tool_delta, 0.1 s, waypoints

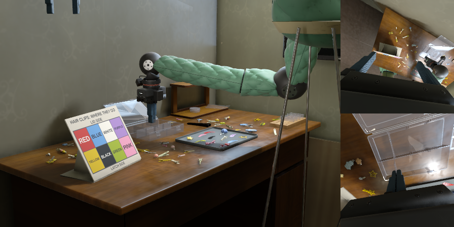R -70 379 1712, 0 100 0, 66 0 75, 1. L -328 -20 1470, 0 100 0, 46 0 89, 110. Base. Camera 450, 0 20 98, 100 0 0

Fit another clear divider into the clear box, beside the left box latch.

R500501511500500499499 L499500500500500500500 B500500500
